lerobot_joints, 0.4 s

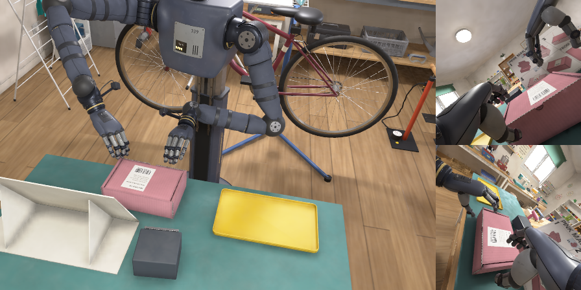R joints 107 29 -132 96 -39 15 133, 541 -41 146, 5 12 -99, 32 94 12, 70, tips 15 4 124, 21 89 126, 4 90 125, -13 89 122, -27 90 109. L joints 10 30 -61 123 -55 -81 78, 466 119 105, 67 14 -73, -72 -15 -68, 71, tips 15 -4 125, 21 -89 125, 4 -90 125, -12 -90 121, -27 -92 108. Torso joints 785. Base. Camera 1345 619 969, -74 -28 -62, -41 91 7
{"right_j1.pos": 106.9, "right_j2.pos": 29.0, "right_j3.pos": -132.4, "right_j4.pos": 96.2, "right_j5.pos": -39.1, "right_j6.pos": 15.3, "right_j7.pos": 133.5, "right_grip.pos": 73, "right_thumb_x.pos": 14.8, "right_thumb_y.pos": 4.2, "right_thumb_z.pos": 124.3, "right_index_x.pos": 21.2, "right_index_y.pos": 89.0, "right_index_z.pos": 125.7, "right_middle_x.pos": 3.7, "right_middle_y.pos": 89.5, "right_middle_z.pos": 125.2, "right_ring_x.pos": -12.6, "right_ring_y.pos": 89.3, "right_ring_z.pos": 122.0, "right_little_x.pos": -27.0, "right_little_y.pos": 89.9, "right_little_z.pos": 108.8, "left_j1.pos": 10.1, "left_j2.pos": 29.6, "left_j3.pos": -60.8, "left_j4.pos": 123.3, "left_j5.pos": -54.5, "left_j6.pos": -81.2, "left_j7.pos": 77.7, "left_grip.pos": 74, "left_thumb_x.pos": 14.8, "left_thumb_y.pos": -4.0, "left_thumb_z.pos": 124.6, "left_index_x.pos": 20.7, "left_index_y.pos": -89.3, "left_index_z.pos": 125.2, "left_middle_x.pos": 4.0, "left_middle_y.pos": -90.0, "left_middle_z.pos": 124.9, "left_ring_x.pos": -12.3, "left_ring_y.pos": -89.8, "left_ring_z.pos": 121.4, "left_little_x.pos": -27.3, "left_little_y.pos": -91.7, "left_little_z.pos": 108.3, "t1.pos": 785.2, "forward.pos": 0.0, "left.pos": 0.0, "turn_left.pos": 0.0}

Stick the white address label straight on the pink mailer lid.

{"right_j1.pos": 108.6, "right_j2.pos": 31.8, "right_j3.pos": -134.3, "right_j4.pos": 98.1, "right_j5.pos": -38.8, "right_j6.pos": 13.0, "right_j7.pos": 134.9, "right_grip.pos": 73, "right_thumb_x.pos": 14.8, "right_thumb_y.pos": 4.2, "right_thumb_z.pos": 125.0, "right_index_x.pos": 21.2, "right_index_y.pos": 89.2, "right_index_z.pos": 125.7, "right_middle_x.pos": 3.8, "right_middle_y.pos": 89.7, "right_middle_z.pos": 125.1, "right_ring_x.pos": -12.5, "right_ring_y.pos": 89.6, "right_ring_z.pos": 122.0, "right_little_x.pos": -28.0, "right_little_y.pos": 91.9, "right_little_z.pos": 108.8, "left_j1.pos": 12.6, "left_j2.pos": 39.3, "left_j3.pos": -51.8, "left_j4.pos": 134.5, "left_j5.pos": -34.5, "left_j6.pos": -83.8, "left_j7.pos": 70.6, "left_grip.pos": 74, "left_thumb_x.pos": 14.8, "left_thumb_y.pos": -4.1, "left_thumb_z.pos": 124.6, "left_index_x.pos": 21.4, "left_index_y.pos": -89.9, "left_index_z.pos": 125.1, "left_middle_x.pos": 4.1, "left_middle_y.pos": -90.0, "left_middle_z.pos": 124.9, "left_ring_x.pos": -12.3, "left_ring_y.pos": -89.9, "left_ring_z.pos": 121.2, "left_little_x.pos": -28.1, "left_little_y.pos": -91.6, "left_little_z.pos": 108.3, "t1.pos": 786.0, "forward.pos": 0.1, "left.pos": 0.0, "turn_left.pos": 0.0}
